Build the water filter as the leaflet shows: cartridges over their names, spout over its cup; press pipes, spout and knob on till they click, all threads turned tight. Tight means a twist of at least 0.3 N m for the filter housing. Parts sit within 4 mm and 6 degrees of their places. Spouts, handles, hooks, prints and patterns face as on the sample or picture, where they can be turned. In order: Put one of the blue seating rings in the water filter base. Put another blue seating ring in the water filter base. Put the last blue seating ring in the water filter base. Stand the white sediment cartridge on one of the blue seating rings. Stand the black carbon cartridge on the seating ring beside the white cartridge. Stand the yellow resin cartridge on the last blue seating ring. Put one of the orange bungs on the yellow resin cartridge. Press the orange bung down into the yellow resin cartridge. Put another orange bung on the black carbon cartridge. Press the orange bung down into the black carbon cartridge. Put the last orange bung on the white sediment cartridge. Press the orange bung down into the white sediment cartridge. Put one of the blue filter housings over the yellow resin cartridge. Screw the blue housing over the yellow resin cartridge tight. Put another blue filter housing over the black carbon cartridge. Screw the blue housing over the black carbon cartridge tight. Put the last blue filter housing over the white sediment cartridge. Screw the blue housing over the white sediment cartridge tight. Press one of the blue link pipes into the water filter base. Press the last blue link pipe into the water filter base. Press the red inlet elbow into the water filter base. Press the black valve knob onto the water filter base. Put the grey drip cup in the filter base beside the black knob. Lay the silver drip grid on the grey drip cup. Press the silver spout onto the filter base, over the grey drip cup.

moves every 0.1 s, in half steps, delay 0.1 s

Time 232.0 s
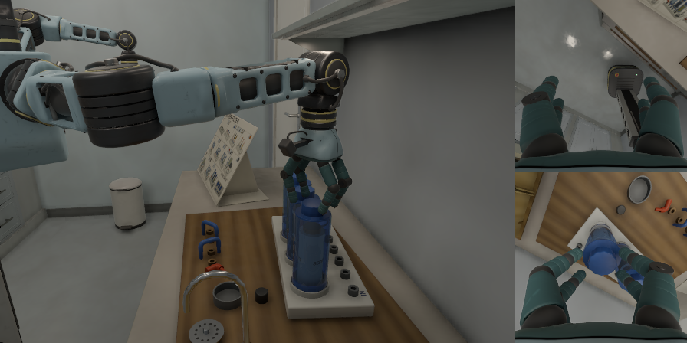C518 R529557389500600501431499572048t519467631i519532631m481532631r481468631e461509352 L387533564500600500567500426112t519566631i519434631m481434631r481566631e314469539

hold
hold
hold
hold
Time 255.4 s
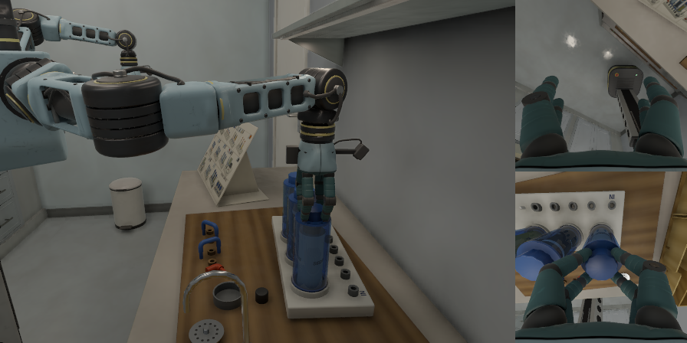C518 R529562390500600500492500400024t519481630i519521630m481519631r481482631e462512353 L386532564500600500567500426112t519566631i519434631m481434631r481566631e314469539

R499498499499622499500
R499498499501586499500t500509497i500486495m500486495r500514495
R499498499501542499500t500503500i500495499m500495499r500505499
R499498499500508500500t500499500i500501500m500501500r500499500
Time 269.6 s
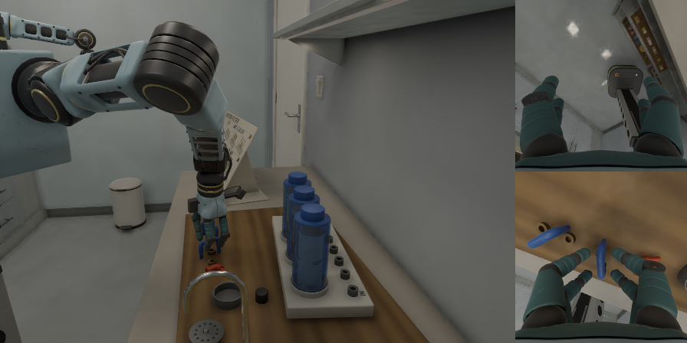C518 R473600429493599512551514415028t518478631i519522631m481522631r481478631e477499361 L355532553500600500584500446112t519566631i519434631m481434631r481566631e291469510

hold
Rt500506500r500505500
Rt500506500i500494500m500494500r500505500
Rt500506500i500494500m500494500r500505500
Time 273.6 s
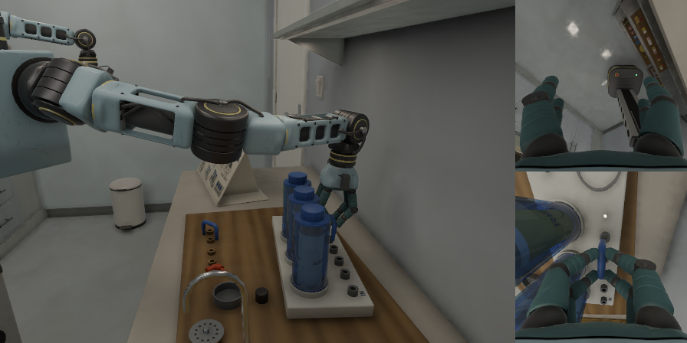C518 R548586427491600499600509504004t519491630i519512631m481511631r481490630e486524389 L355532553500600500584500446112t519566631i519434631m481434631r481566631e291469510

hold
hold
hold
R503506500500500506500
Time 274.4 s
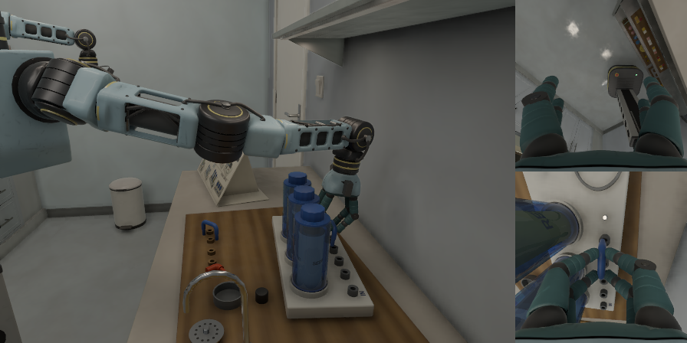C518 R548589427486599500599514504004t519491630i519512631m481511631r481490630e486525395 L355532553500600500584500446112t519566631i519434631m481434631r481566631e291469510

R496510498
hold
hold
hold
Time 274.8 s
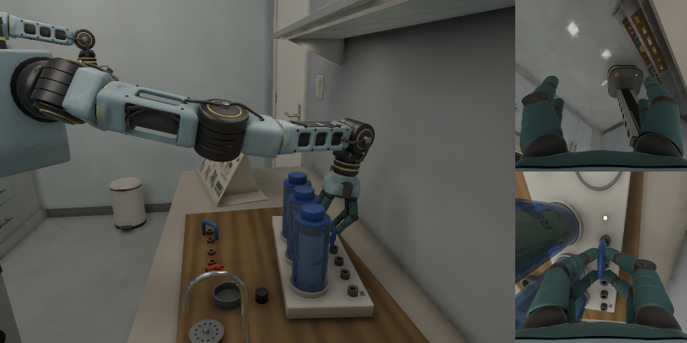C518 R548589427486599500599514504004t519491630i519512631m481511631r481490630e486526397 L354533553500600500584500446112t519566631i519434631m481434631r481566631e291469510

Rt499526484m501458465r501539470
R499500499
R499484499
R499476499
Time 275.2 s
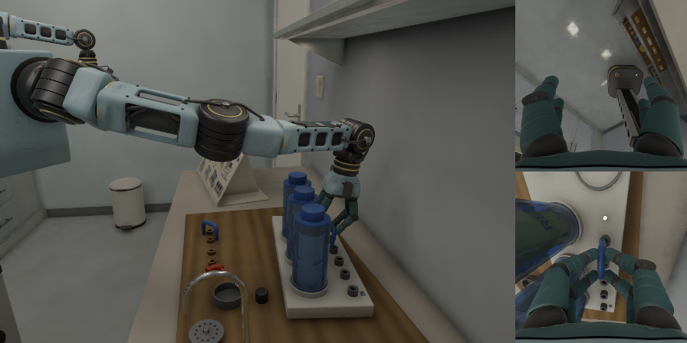C518 R548589427485599500599515504004t518491630i519511631m481510631r481490630e486526397 L354533553500600500584500446112t519566631i519434631m481434631r481566631e291469510

R497476497
R494482497
hold
hold
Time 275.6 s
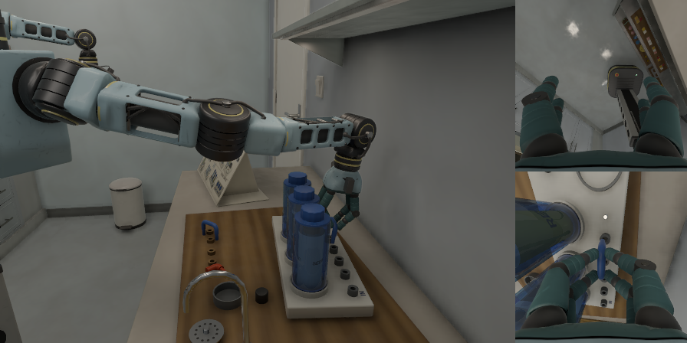C518 R548586427485599499599515504004t518491630i519511631m481510631r481490630e487525396 L355532553500600500584500446112t519566631i519434631m481434631r481566631e291469510

hold
R497508500500500497500
R497516500500498494500
R497524500i501457463m501458465r501539470
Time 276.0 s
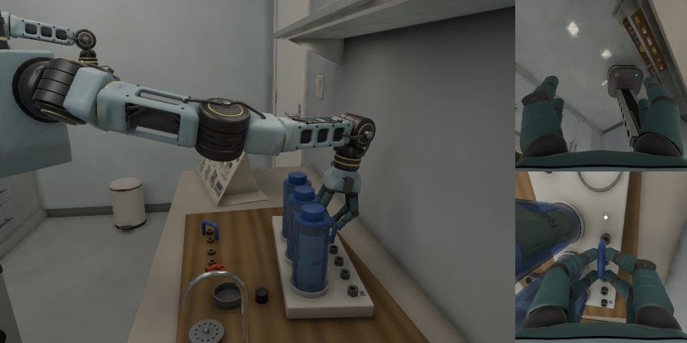C518 R548587427486599499599514504004t518491630i519511631m481510631r481490630e486525395 L355532553500600500584500446112t519566631i519434631m481434631r481566631e291469510

R496524498502498496500
hold
R497510497
R499510499
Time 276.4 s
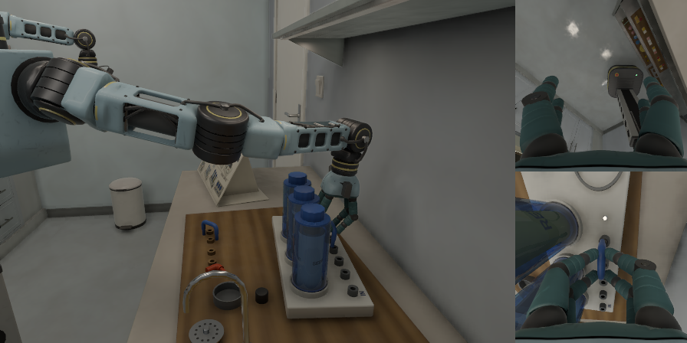C518 R548589427488599500599512505004t518490630i519511631m481510631r481490630e486526394 L354532553500600500584500446112t519566631i519434631m481434631r481566631e291469510

hold
hold
hold
R499492499
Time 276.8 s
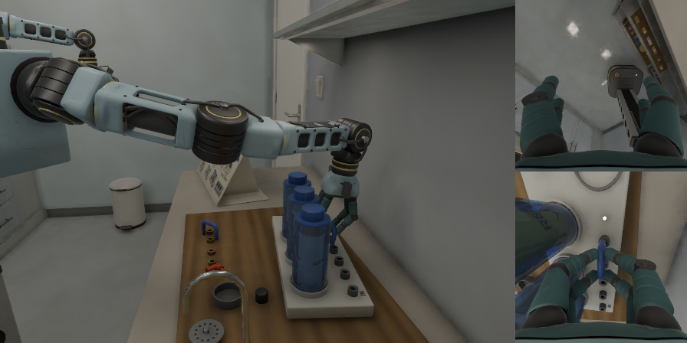C518 R548589427488599500599512505004t518490630i519511631m481510631r481490630e486526394 L354533553500600500584500446112t519566631i519434631m481434631r481566631e291469510

R499478499
R499474499
hold
hold
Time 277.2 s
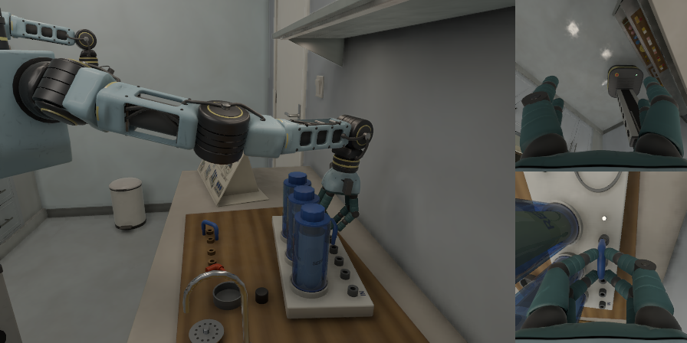C518 R548587427488599500599512505004t518490630i519511631m481510631r481490630e486525393 L355532553500600500584500446112t519566631i519434631m481434631r481566631e291469510

hold
hold
hold
R497508500
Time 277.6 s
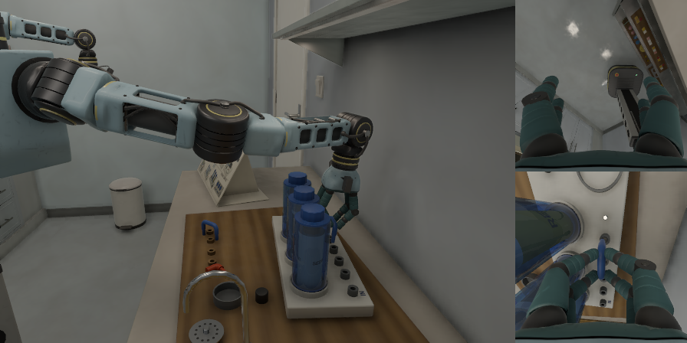C518 R548586427488599500599512505004t518490630i519511631m481510631r481490630e486525393 L355532553500600500584500446112t519566631i519434631m481434631r481566631e291469510

R496516498
R496522498500500503500
R497522497
R499516499500500500500
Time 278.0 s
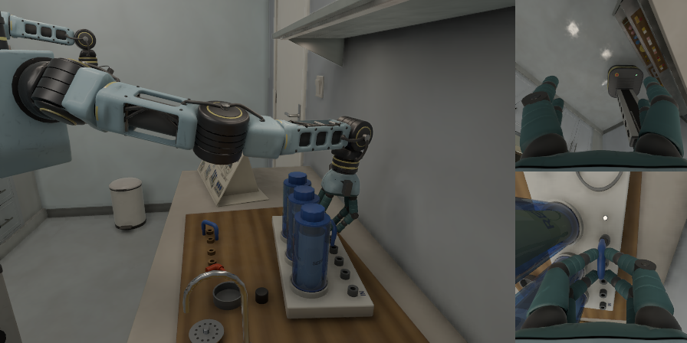C518 R548589427487599500599513505004t518490630i519511631m481510631r481490630e486526393 L355532553500600500584500446112t519566631i519434631m481434631r481566631e291469510

hold
hold
hold
R499508499
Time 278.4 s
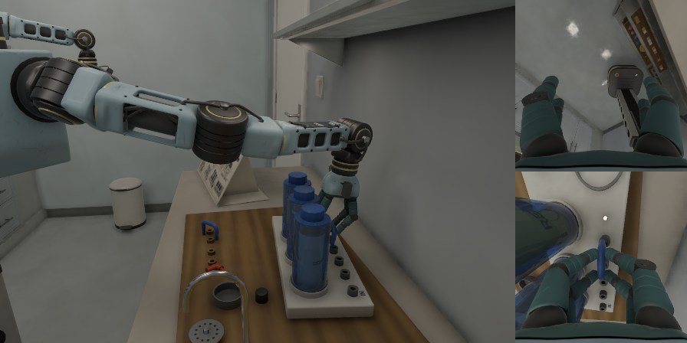C518 R548589427488599500599512505004t518490630i519511631m481510631r481490630e486526395 L354532553500600500584500446112t519566631i519434631m481434631r481566631e291469510

hold
hold
R499490499
R499476499
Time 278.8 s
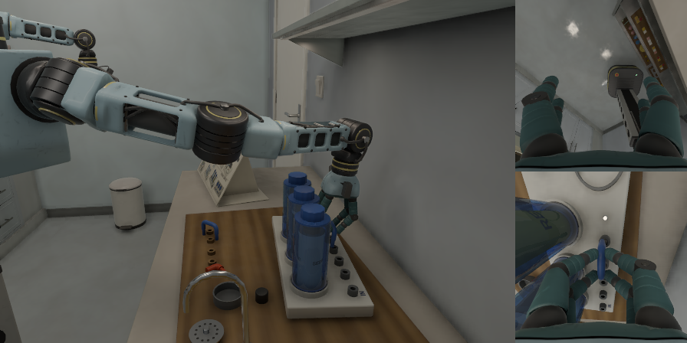C518 R548589427488599500599512505004t518490630i519511631m481510631r481490630e486526395 L354533553500600500584500446112t519566631i519434631m481434631r481566631e291469510

R499474499
R497478497t500526485m500458464
hold
hold
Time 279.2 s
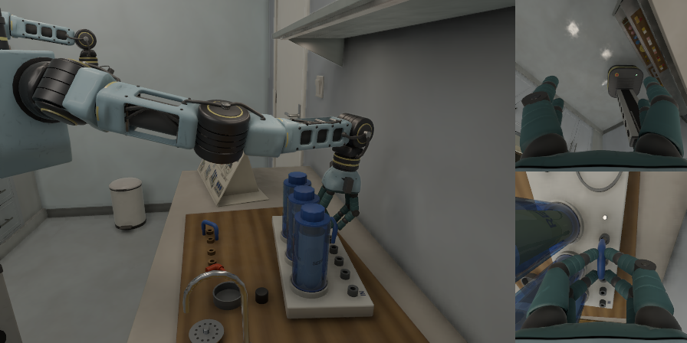C518 R548586427487599500599513505004t518490630i519511631m481510631r481489630e486525393 L355532553500600500584500446112t519566631i519434631m481434631r481566631e291469510

hold
hold
R497504497502498496500
R497508494502496493500
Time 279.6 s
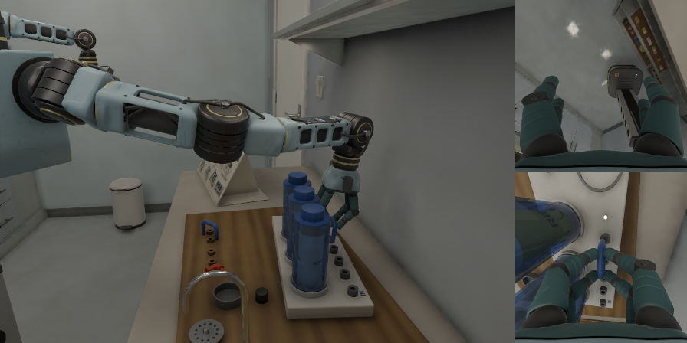C518 R548586427487599500599513505005t518490630i519511631m481510631r481489630e486525393 L355532553500600500584500446112t519566631i519434631m481434631r481566631e291469510

R496512493
R497514494
R496518498
R497520500
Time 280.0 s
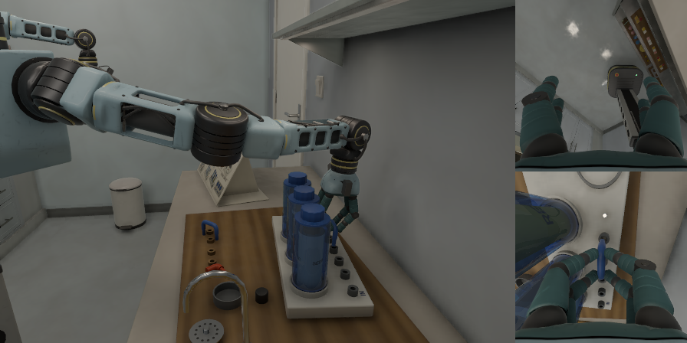C518 R548588426490600500599510507005t518490630i519511631m481510631r481489630e486526390 L355532553500600500584500446112t519566631i519434631m481434631r481566631e291469510

hold
hold
hold
hold
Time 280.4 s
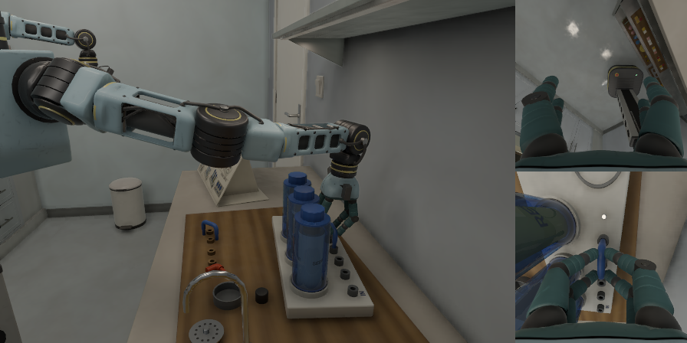C518 R548590427491600500599509507005t518490630i519511631m481510631r481489630e486527391 L355532553500600500584500446112t519566631i519434631m481434631r481566631e291469510

hold
R494498497
hold
hold
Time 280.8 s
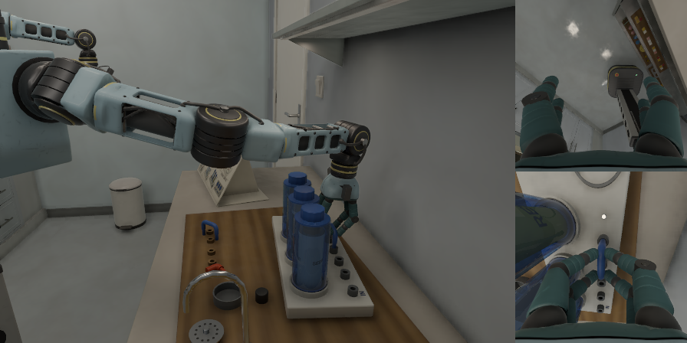C518 R548591426491600500599509507005t518490630i519511631m481510631r481489630e486527391 L355532553500600500584500446112t519566631i519434631m481434631r481566631e291469510

R496498498500500500500
R496502498
R496510498
R496516498
R496520498
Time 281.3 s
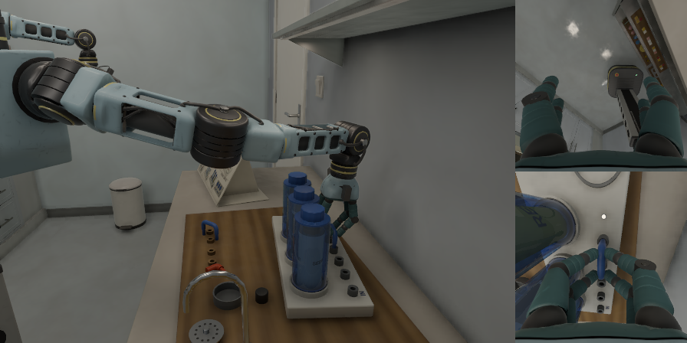C518 R548591426491600501599509507005t518490630i519511631m481510631r481489630e486527391 L355532553500600500584500446112t519566631i519434631m481434631r481566631e291469510

R496518498
hold
hold
hold
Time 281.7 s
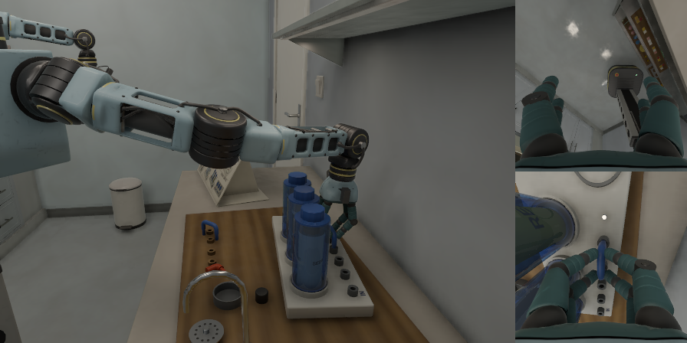C518 R548592427491600501599509507005t518490630i519511631m481510630r481489630e486527392 L354533553500600500584500446112t519566631i519434631m481434631r481566631e291469510

R497520497
R497524497
Rt500529481i500459467m500460467r500540468
hold
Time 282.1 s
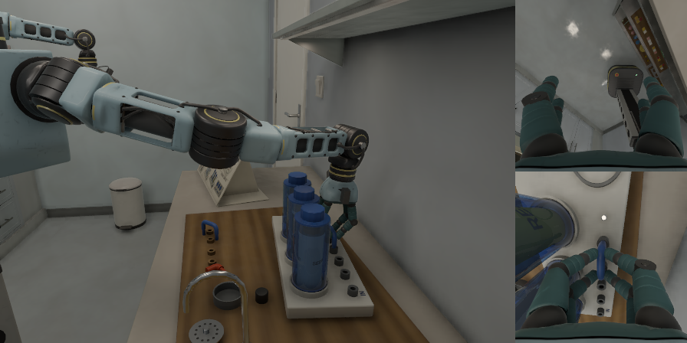C518 R548593427491600501599508507004t518490630i519511631m481510630r481489630e486528392 L354533553500600500584500446112t519566631i519434631m481434631r481566631e291469510

hold
hold
R497514497
R497506497
R499498499
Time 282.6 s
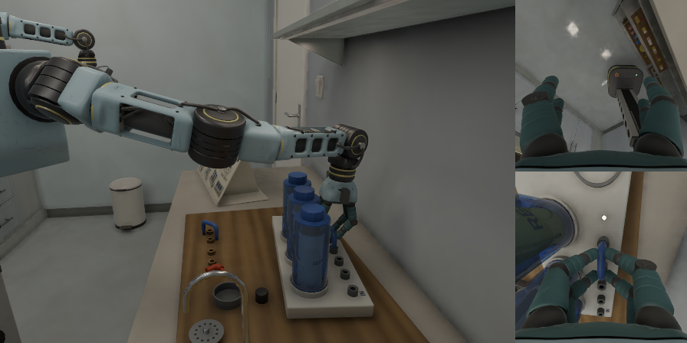C518 R548593427492600501599508507004t518491630i519511631m481510630r481490630e486528392 L354533553500600500584500446112t519566631i519434631m481434631r481566631e292469510

R499492499
R497490500
hold
hold
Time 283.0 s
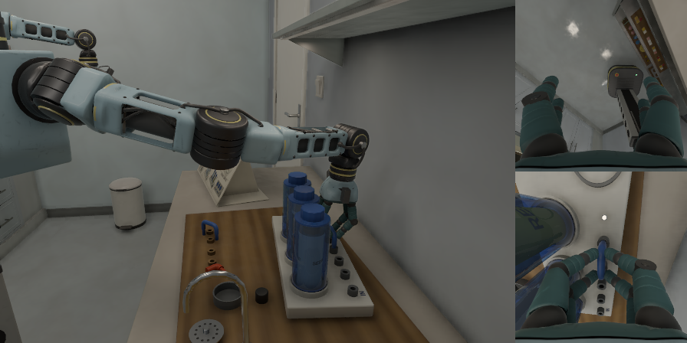C518 R548592427491600500599509507004t519490630i519511631m481510630r481489630e486527391 L355532553500600500584500446112t519566631i519434631m481434631r481566631e291469510

hold
R496492498
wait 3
R496494498t500516492i500476487m500476487r500523487
R497498500t500500499i500500499m500499500r500499500
Rt500498500i500502500m500502500r500498500
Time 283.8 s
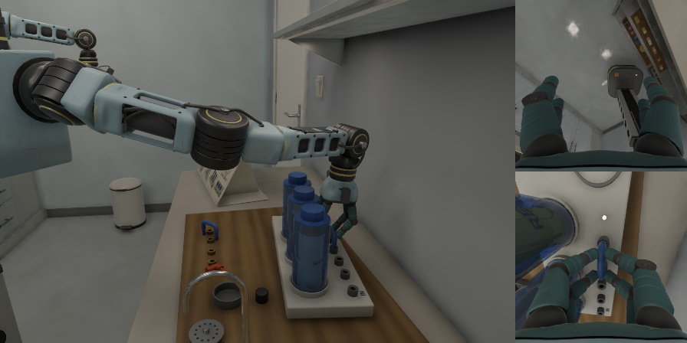C518 R548592427491600500599509507005t519490630i519511631m481511631r481489630e485527391 L355532553500600500584500446112t519566631i519434631m481434631r481566631e291469510

Rt500496500i500504500m500504500r500496500
Rt500495500i500505500m500506499r500495500
Rt500494500i500505500m500506500r500494500
Rr500497500
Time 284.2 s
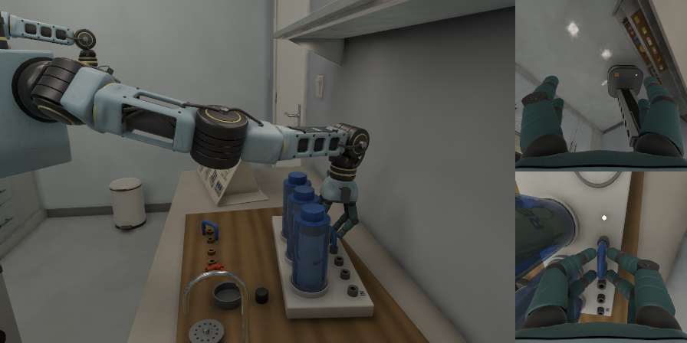C518 R548592427491600500599509507013t519486630i519515631m481514631r481485630e486527391 L355532553500600500584500446112t519566631i519434631m481434631r481566631e291469510

Ri500502500m500502500
hold
Rt500500501
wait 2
R499466499
R504430499
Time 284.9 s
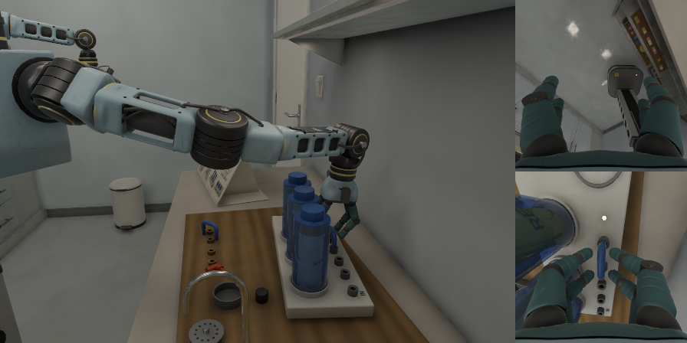C518 R548592427491600500599509507021t519481631i519519631m481518631r481482631e486527391 L355532553500600500584500446112t519566631i519434631m481434631r481566631e291469510

R511382498501496499500
R511352498503490497500t500499500r500499501
R486334497504480496500e506444465
R449332492505470493500i500501500m500501501
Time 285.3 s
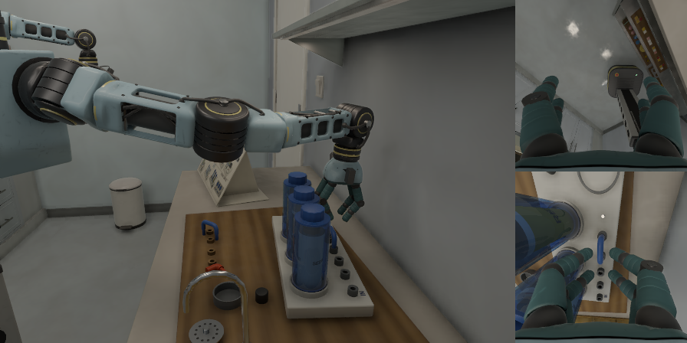C518 R550578427491600501599509509021t519481631i519519631m481518631r481482631e487523390 L355532553500600500584500446112t519566631i519434631m481434631r481566631e291469510

R397358495507458490500r500499500
R353394503509450489500t500499500m500502500
R322448520507448490500i500501500
R310494537506448492500i500501500r500499500
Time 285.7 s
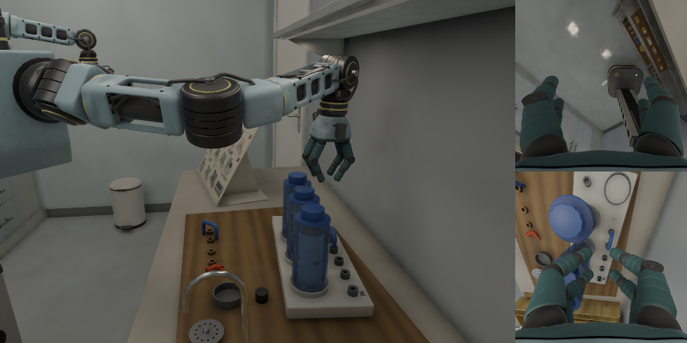C518 R539554427497600503596502528023t519480631i519520631m481519631r481481631e484513374 L355532553500600500584500446112t519566631i519434631m481434631r481566631e291469510

R314536547506452495500
R327560551506456497500t500499500i500501500m500501500r500499500
R337576553506460497500r500499500
R345584554504462496500i500501500m500501500r500499500
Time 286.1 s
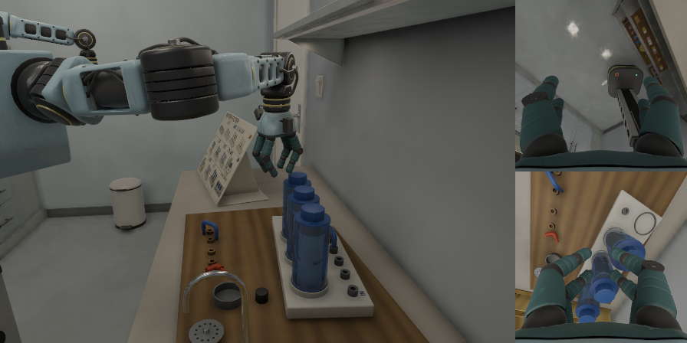C518 R511556434503600506585495552025t519480631i519520631m481520631r481480631e477502361 L354532553500600500584500446112t519566631i519434631m481434631r481566631e292469510

R354592554506464495500r500499500
R358600555505464493500t500499500i500501500m500501500r500499500
R359602563505462493500
R362602565503460492500
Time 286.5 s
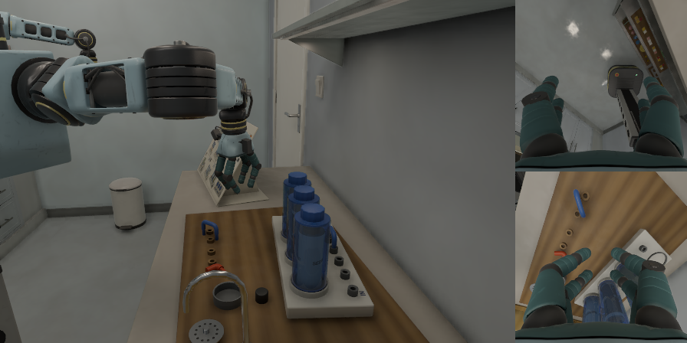C518 R489570442506600508573490568026t519479631i519521631m481521631r481479631e478504363 L354532553500600500584500446112t519566631i519434631m481434631r481566631e291469510

R396596550505468493500
R437590529
R471564510
hold
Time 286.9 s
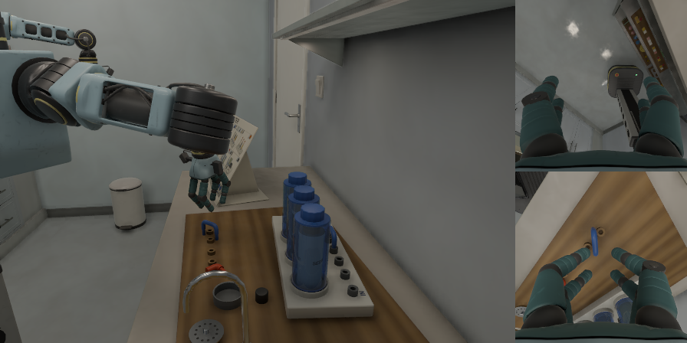C518 R471586451508599510559487580027t519478632i519522631m481522631r481478631e483518372 L355533553500600500584500446112t519566631i519434631m481434631r481566631e291469510

hold
hold
hold
hold
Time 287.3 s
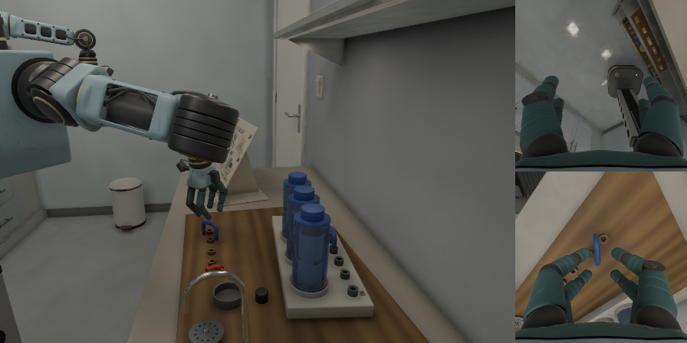C518 R470591452508599511558486580027t519478632i519522631m481522631r481478631e483520373 L354532553500600500584500446112t519566631i519434631m481434631r481566631e291469510

R499522499500498500500e503502506
R497542497500496500500
R496554496
R497548497
R497532497
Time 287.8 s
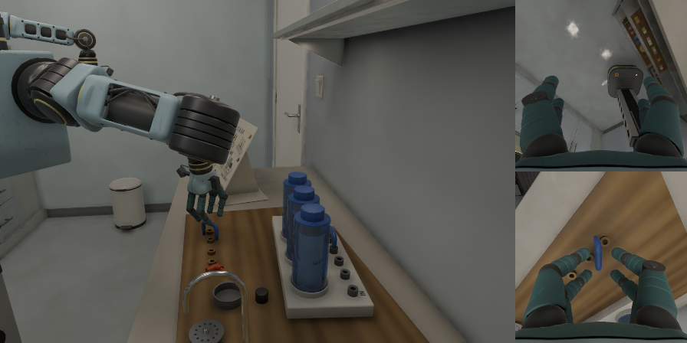C518 R470596452508599511557486581027t519478632i519522631m481522631r481478631e483521374 L354532553500600500584500446112t519566631i519434631m481434631r481566631e291469510

hold
hold
Rt500506500i500495500m500495500r500506500
hold
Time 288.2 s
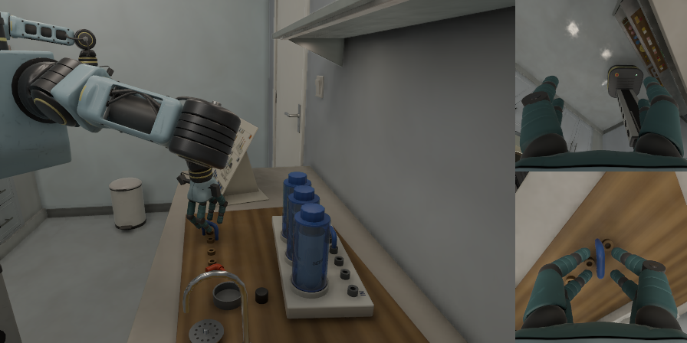C518 R470600452508599511556486581027t519478632i519522631m481522631r481478631e483523374 L354532553500600500584500446112t519566631i519434631m481434631r481566631e291469510

Rt500506500i500495500
Rt500506500i500495500m500495500r500506500
Rt500506500i500495500m500495500r500506500
Rt500506500i500495500m500495500r500506500
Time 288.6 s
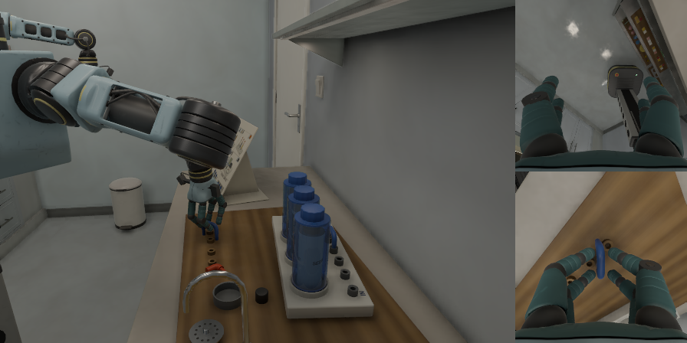C518 R470600452508599511556486581015t519485632i519517631m481517631r481484631e483523374 L354532553500600500584500446112t519566631i519434631m481434631r481566631e291469510

Rt500506500i500495500m500495500r500506500
Rt500502499i500498499m500499499r500502499
Rt500513494i500481491m500482492r500519491
Rt500523485i500465477m500466478r500533477
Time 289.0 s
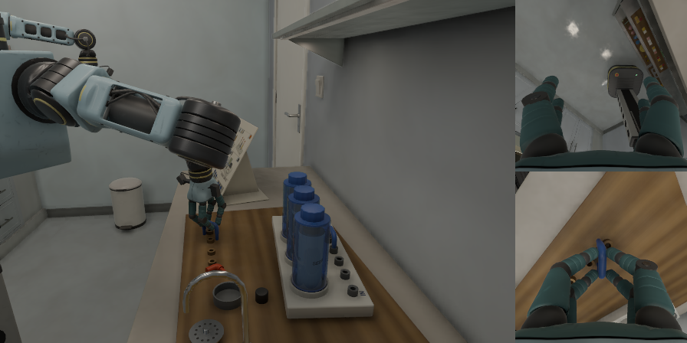C518 R470600452508599511556486581008t519490632i519514632m481514632r481489632e483523374 L354532553500600500584500446112t519566631i519434631m481434631r481566631e291469510

Rt500530480i500457466m500458467r500542466
Rt500528481
Rr500540467
hold
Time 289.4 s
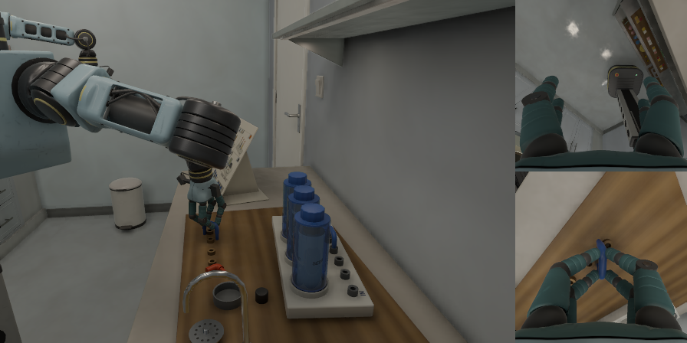C518 R470600452508599511556486581004t519492630i519512631m481512630r481491631e483523374 L354532553500600500584500446112t519566631i519434631m481434631r481566631e291469510

hold
R501466499
R508432500500498500500
R544402509500484500500
R583394519500468500500
R618404527500454500500
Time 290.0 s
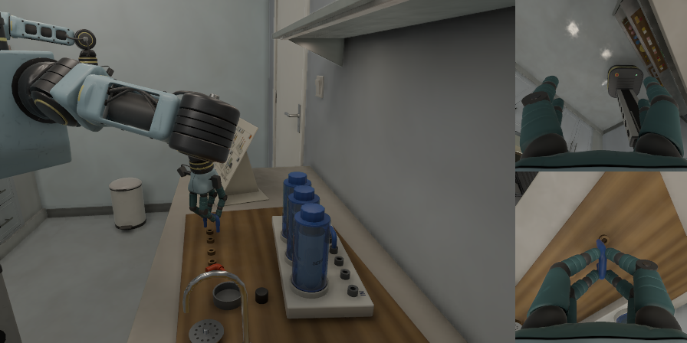C518 R471592452508599511555486582004t519492630i519512631m481512630r481491631e483520373 L354532553500600500584500446112t519566631i519434631m481434631r481566631e291469510

R638416531500446500500
R643426531500440500500
R646428528500436500500
R648430524499432499500
